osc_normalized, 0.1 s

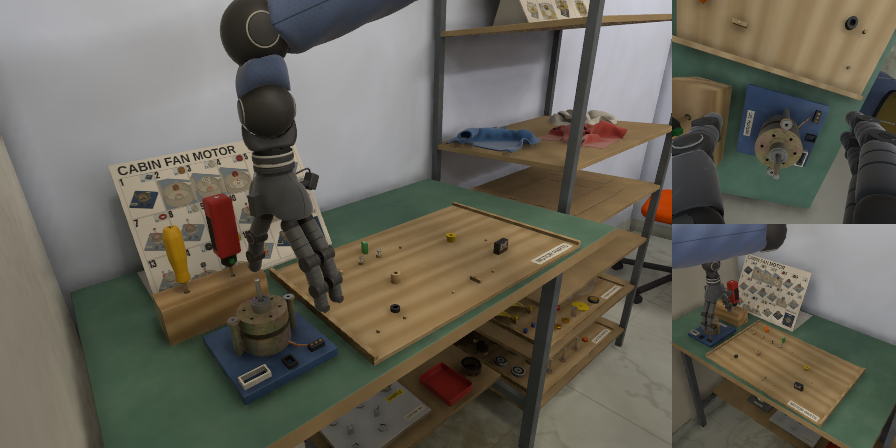R 724 24 115, 0 0 -100, -97 -23 0, 152, tips 0 -91 177, 15 89 178, -15 89 178. Base. Camera 193 267 445, 78 -50 -39, -56 -82 -7

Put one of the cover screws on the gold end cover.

[0.000, 0.000, 0.006, 0.000, 0.001, -0.007, -1.00, 0.000, 0.000, 0.000, 0.000, 0.000, 0.000, 0.000, 0.000, 0.000, 0.000, 0.000, 0.000]
